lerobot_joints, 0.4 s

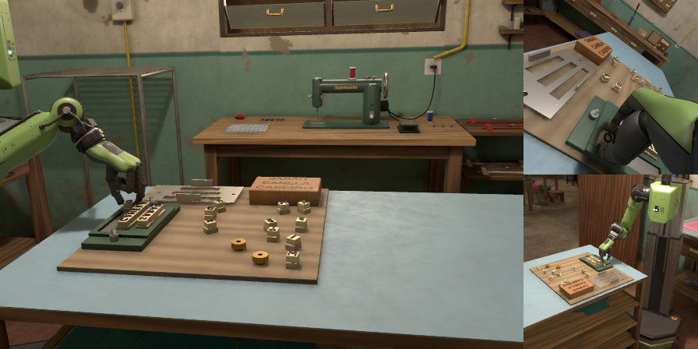R joints -16 22 135 -85 37, 378 -256 55, 3 1 -100, 91 -41 3, 13, tips 15 28 124, 15 68 126, 6 44 72, -10 40 64. Torso joints 734. Base. Camera 431 -1369 407, 21 94 -27, 97 -23 -3
{"j1.pos": -15.7, "j2.pos": 21.7, "j3.pos": 135.3, "j4.pos": -85.4, "j5.pos": 36.8, "grip.pos": 14, "thumb_x.pos": 14.6, "thumb_y.pos": 27.5, "thumb_z.pos": 124.3, "index_x.pos": 14.5, "index_y.pos": 68.3, "index_z.pos": 125.5, "middle_x.pos": 6.2, "middle_y.pos": 43.7, "middle_z.pos": 71.8, "ring_x.pos": -9.6, "ring_y.pos": 40.5, "ring_z.pos": 63.8, "t1.pos": 733.8, "forward.pos": 0.0, "left.pos": 0.0, "turn_left.pos": 0.0}

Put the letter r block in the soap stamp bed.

{"j1.pos": -9.0, "j2.pos": 20.3, "j3.pos": 134.8, "j4.pos": -91.2, "j5.pos": 28.9, "grip.pos": 13, "thumb_x.pos": 14.7, "thumb_y.pos": 27.0, "thumb_z.pos": 124.4, "index_x.pos": 14.5, "index_y.pos": 67.3, "index_z.pos": 125.5, "middle_x.pos": 6.2, "middle_y.pos": 43.7, "middle_z.pos": 73.8, "ring_x.pos": -9.6, "ring_y.pos": 40.4, "ring_z.pos": 64.8, "t1.pos": 733.8, "forward.pos": 0.0, "left.pos": 0.0, "turn_left.pos": 0.0}
